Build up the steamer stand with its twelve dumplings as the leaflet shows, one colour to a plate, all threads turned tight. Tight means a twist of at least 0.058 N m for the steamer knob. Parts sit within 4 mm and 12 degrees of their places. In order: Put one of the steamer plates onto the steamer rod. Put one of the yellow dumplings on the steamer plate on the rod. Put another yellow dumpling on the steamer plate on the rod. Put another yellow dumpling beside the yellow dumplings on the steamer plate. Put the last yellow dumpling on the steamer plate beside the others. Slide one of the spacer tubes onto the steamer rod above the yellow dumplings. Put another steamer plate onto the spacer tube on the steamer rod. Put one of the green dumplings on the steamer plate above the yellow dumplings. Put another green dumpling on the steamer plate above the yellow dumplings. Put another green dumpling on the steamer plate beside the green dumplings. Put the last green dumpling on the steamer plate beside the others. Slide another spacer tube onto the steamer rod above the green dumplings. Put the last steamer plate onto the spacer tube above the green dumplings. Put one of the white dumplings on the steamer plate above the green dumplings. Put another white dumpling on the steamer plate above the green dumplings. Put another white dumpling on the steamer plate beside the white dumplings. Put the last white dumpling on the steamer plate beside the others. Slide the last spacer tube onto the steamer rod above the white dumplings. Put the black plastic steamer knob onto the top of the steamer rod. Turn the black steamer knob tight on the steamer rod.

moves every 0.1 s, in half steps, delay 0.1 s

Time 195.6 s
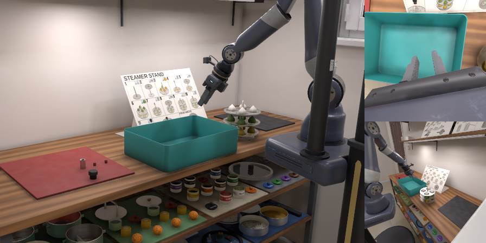C516 R519597650456587522544500590031e598485614

R409512441501484506500
R411512443501482504500
R411514445501482504500
R411516445499484506500
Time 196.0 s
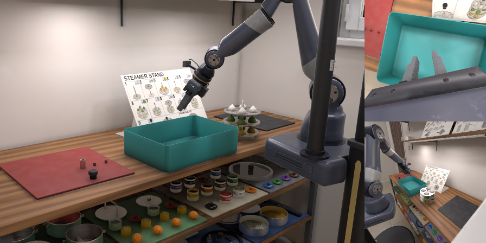C516 R498599637451585518533499594031e585489613

R409518443499484506500
R413518445501484506500
R412520447501484504500
R412522447499484504500
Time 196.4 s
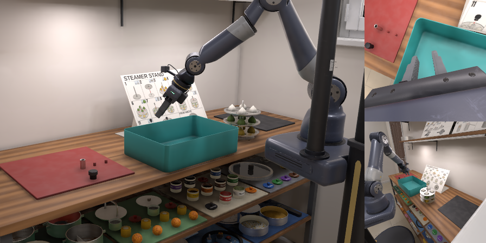C516 R478603624446583512521500598031e571497610

R413526445499484506500
R412528447499484506500
R412528447499486504500
R416530450499486504500
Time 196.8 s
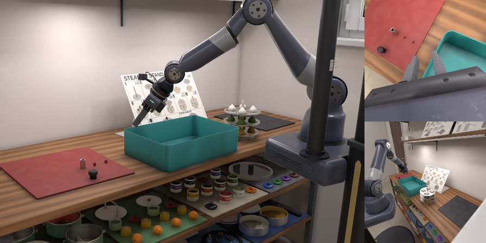C516 R458609613442582505509500600031e557508606

R416534450501486506500
R416538450501488506500
R418538452499490504500
R420540452499490504500
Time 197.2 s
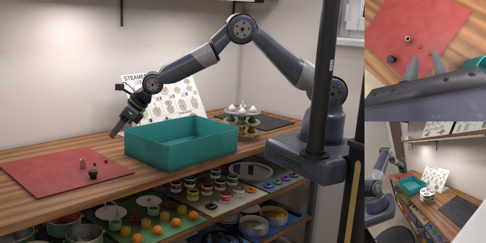C516 R439617601440580500500500600031e545524602

R426542455499490504500
R437540463
R451530473500496502500
R466522481
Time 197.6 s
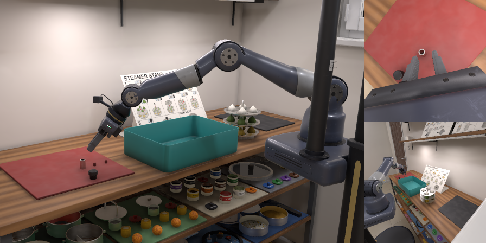C516 R422626591439579496494500600031e535546598

R483510492
hold
hold
hold
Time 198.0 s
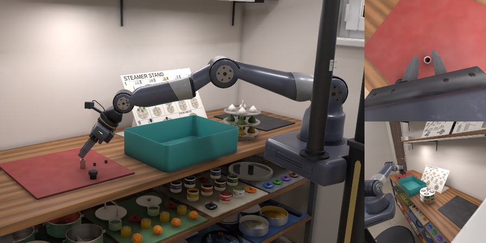C516 R417629589439579496493500600031e533557597

hold
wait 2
R504496501
hold
hold
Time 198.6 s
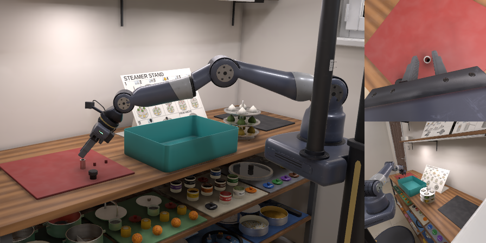C516 R417629589439579495493500600031e533556597

hold
R502516500
R500532502
R500534502
R500524500
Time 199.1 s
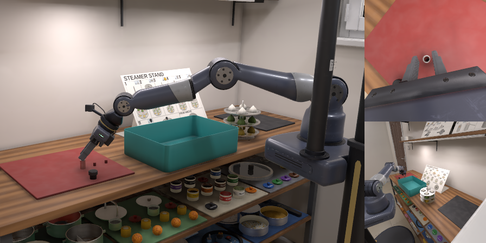C516 R417633589439579495492500600031e533559597

R502516500
R502506500
R504502501
hold
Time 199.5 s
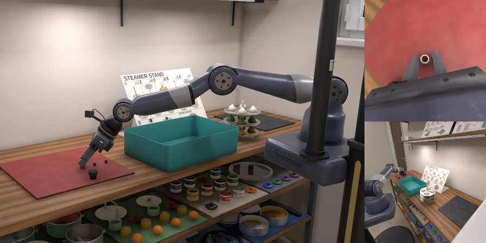C516 R416637589439579495492500600031e532563597

hold
R502498500500500500469
hold
hold
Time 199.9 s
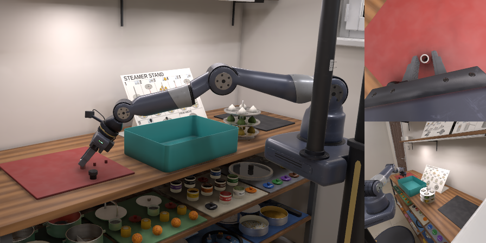C516 R416637589439579495493500600026e532563597

hold
hold
hold
R504472501
R508444503
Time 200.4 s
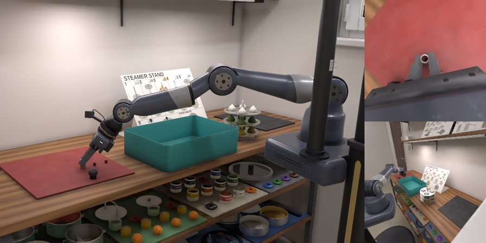C516 R416637589439579495493500600016e532563597

R524424517500502500500
R548424533
R566428546500502500500
R575444553500502500500
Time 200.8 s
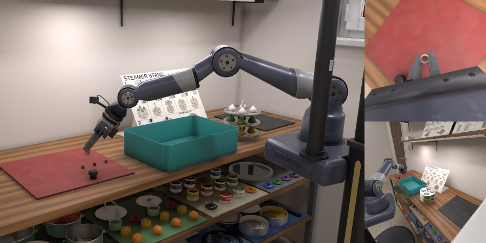C516 R422623593438578496493500600016e536544599

R581454558500504500500
R584460560500504498500
R586464561500504498500
R586466561500504498500
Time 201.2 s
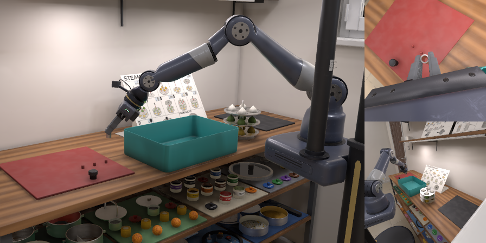C516 R439612605438578498496500600016e547521605

R588470563500504500500
R588472563500506500500
R588474565
R586476563500504498500
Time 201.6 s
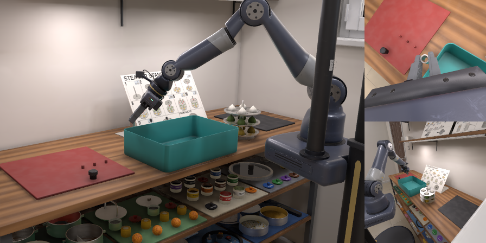C516 R458606619438578500499500600016e560506611

R588478563500506500500
R588478563500506500500
R590480565500506500500
R590482565
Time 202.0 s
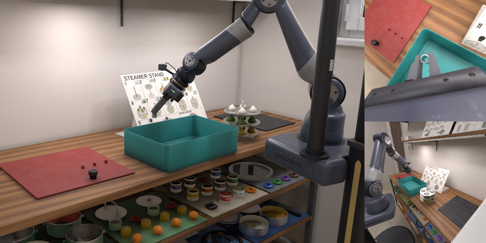C516 R478601632438578502503500600016e573496616

R588484565500504500500
R588484565500506498500
R588484565500506498500
R588486565500506500500
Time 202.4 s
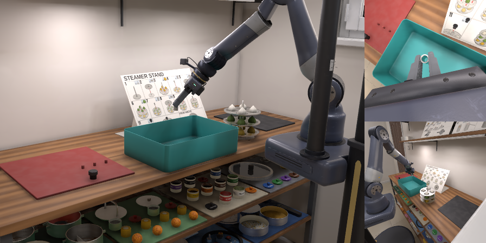C516 R497597646438579504507500600016e586490620

R590488565500506500500
R592490565500504500500
R588490565500504500500
R590490567500506500500
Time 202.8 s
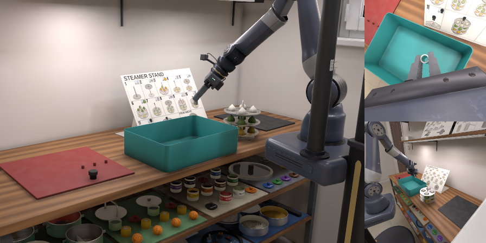C516 R517594660438578507511500599016e598486622

R590492565500506498500
R590494565
R592496565500504500500
R592498565500506500500
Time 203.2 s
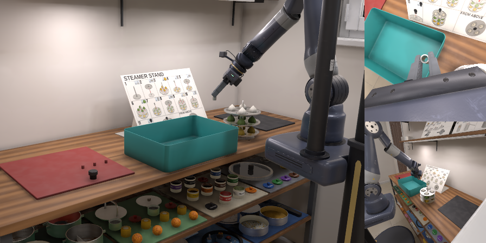C516 R534593673439579508514500599016e607484625

R592498565
R590500565500504498500
R582504560
R575506555
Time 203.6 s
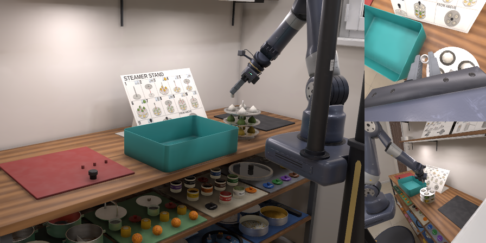C516 R556592689439578510518501598016e613485629

R560506545
R542504530
R520502513
hold
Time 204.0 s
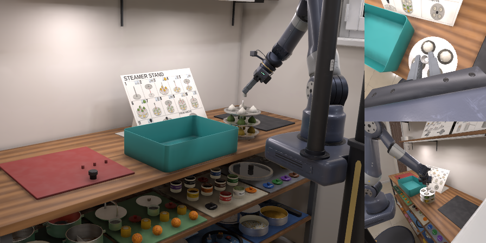C516 R569593698439579511518501598016e617486635

hold
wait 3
R500500498
hold
hold
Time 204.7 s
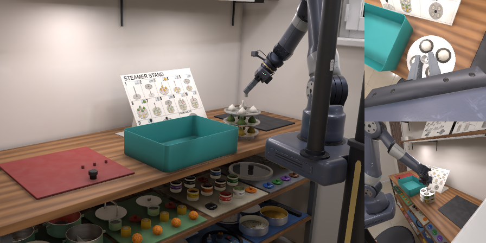C516 R570594698439579511518501598016e617486635

hold
R494504501
R488506502
R488506500
R492504499
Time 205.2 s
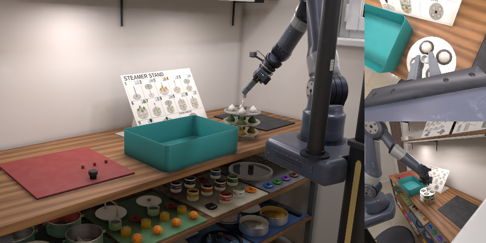C516 R568595699439579511518501598016e616487636

R496506499
R500512500
R500516500
R500518500
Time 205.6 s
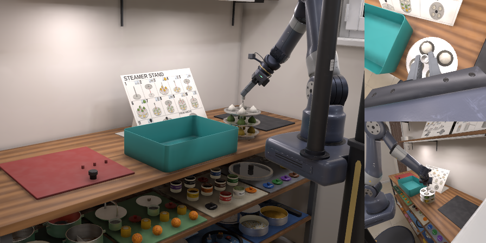C516 R567597699439579511518501598016e615487638

R502522498
R502524498502502500500
R502528500
R500530500500500500500
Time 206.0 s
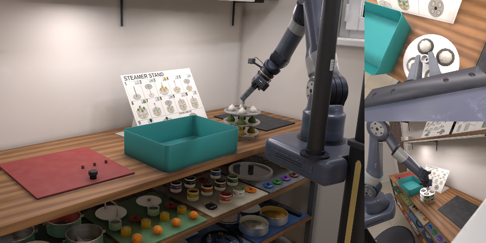C516 R567602699439579512519500598016e615489641

R500528498
R500522498
R502514498
R502508498
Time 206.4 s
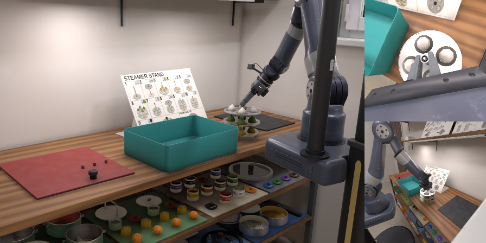C516 R567608699439579512519500598016e613492646

R502504498
hold
hold
R500502498500500500512
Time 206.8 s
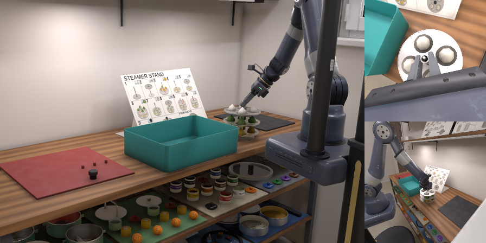C516 R567608699439579512519500598016e613492647

hold
R500500500
hold
hold
hold
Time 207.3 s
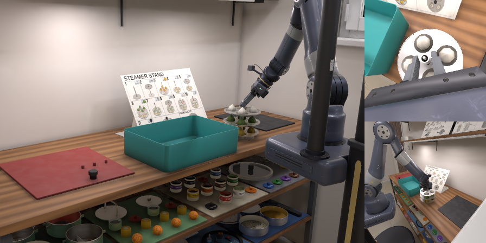C516 R567609699439579511519500598028e613492647

R502474500
R499452496500498500500
R484442482499494496500
R466450467499488492500
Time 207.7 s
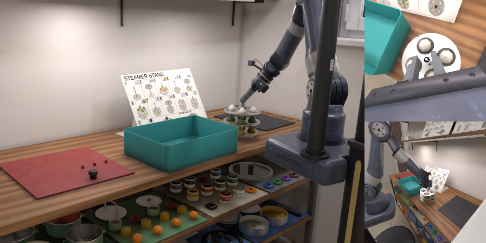C516 R567602698439579511518500598028e614490643

R446470452500480488500
R434494440498474486500
R432506436498472484500
R434512436500472484518
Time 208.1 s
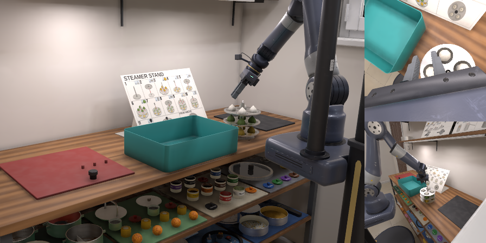C516 R554597687447585501501500600028e610487634

R438514441500474484500
R444514450500478488500
R459510462501486492500
R472506472501492496500
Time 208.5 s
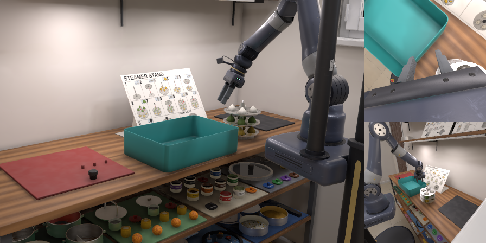C516 R541600675457590493483500599046e602488632

R486502484500496498500
hold
hold
hold
hold
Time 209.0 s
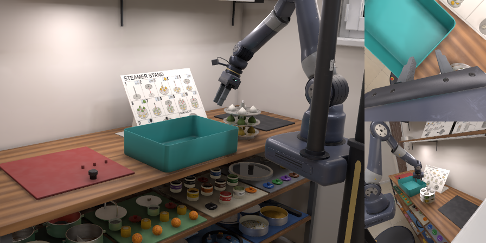C516 R538601673459591492481500598046e600488631

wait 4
B499502500
R502500500 B497510500
B493521500
B489532500
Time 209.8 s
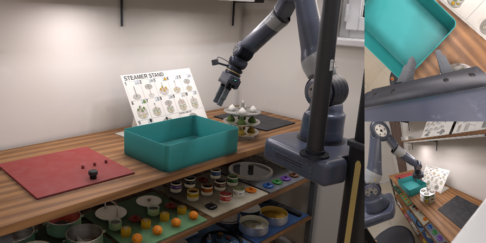C516 R538601672459591492481500598046e599488630

B485541500
B483549500
R500498498 B481555500
B480559499
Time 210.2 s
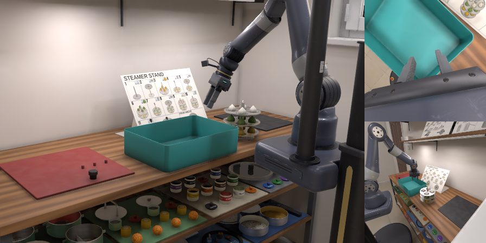C516 R525601658459591492481500598046e586488617

B479561499
B479560500
B480557500
B481553500
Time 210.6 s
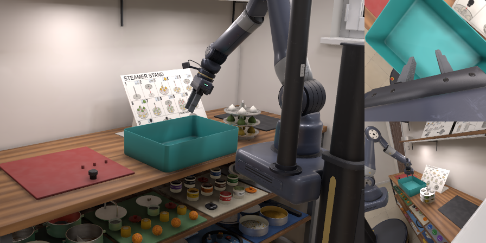C516 R506601638459591492481500598046e567488597

B484546500
B486539500
B489530500
B493519500
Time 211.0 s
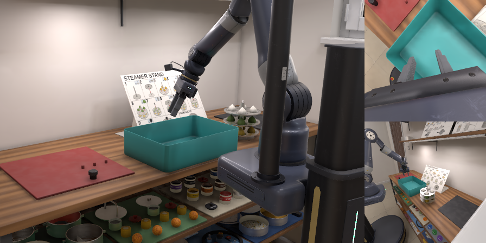C516 R490601622459591492481500598046e552488580

hold
hold
hold
hold
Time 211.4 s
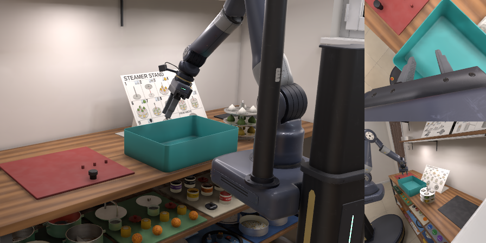C516 R487601618459591492481500598046e549488576

hold
hold
hold
R486506486500496498500
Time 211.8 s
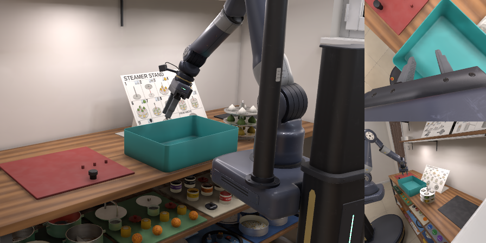C516 R487601618459591492481500598046e549488577

R468514469501492496500
R450520453503488492500
R441522445503482490500
R434526438504476486500
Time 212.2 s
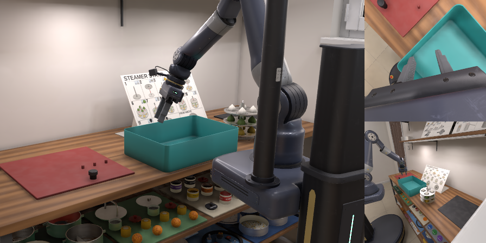C516 R479605610464593491474500597046e544489576

R434528438504474486500
R434530438506474487500
R438530439508472485500
R438532439508472485500
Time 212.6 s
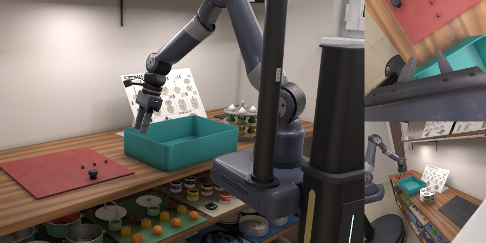C516 R464611597477597489455500589046e531494574

R438534441508472487500
R437536443510472487500
R439536443510472487500
R441538443510474489500
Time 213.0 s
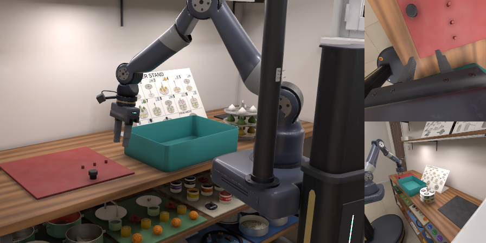C516 R449619584490599492437500577046e516503569

R439540443509476491500
R445536448509480493500
R452532455507484495500
R465524465505488497500
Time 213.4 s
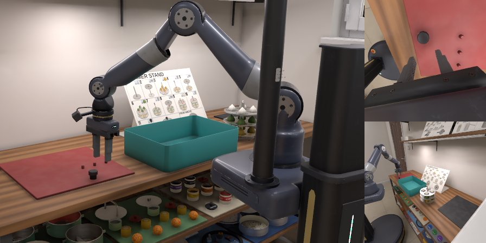C516 R436628572499600498424500565046e502514562

R475516474502492498500
R488506488
hold
hold
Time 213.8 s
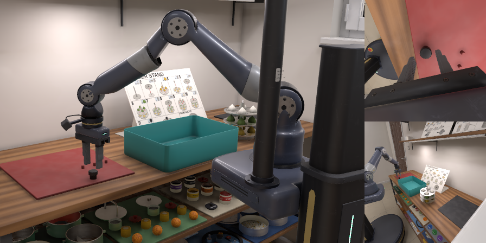C516 R431631568500600500421500561046e497520559

R502516500
R500530500
R500530502
R500524500
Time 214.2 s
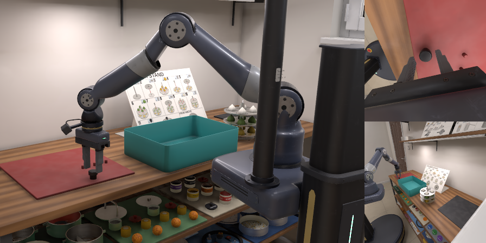C516 R431635568500600500421500562046e496522559

R502514500
R502508500502500500500
hold
hold
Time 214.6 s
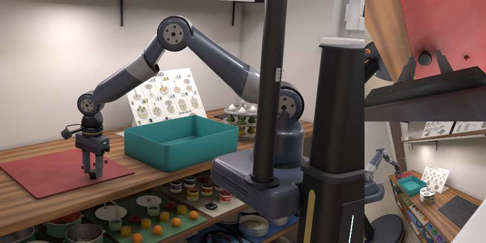C516 R431639568500600500421500562046e494525559

hold
R502498500500500500460
R502498498500500500460
R502498498500500500460
R502498500500500500465
